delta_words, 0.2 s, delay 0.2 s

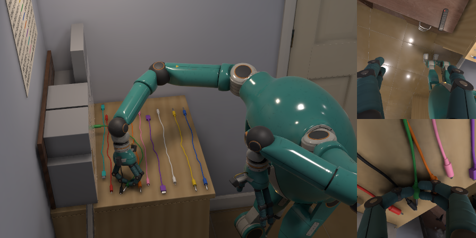R -199 1302 1402, 13 96 -23, 91 -21 -35, 7, tips 0 -13 129, 12 11 130, -12 11 131. L 202 1043 1037, 0 100 0, -42 0 91, 126, tips 0 75 145, 12 -74 147, -12 -74 147. Base. Camera 1305, -1 58 81, 100 1 0

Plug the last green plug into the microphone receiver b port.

R right 4 down 8 away 18 tipaway 0 close 7t500523483i500481487m500480486 L left 1 B500500500
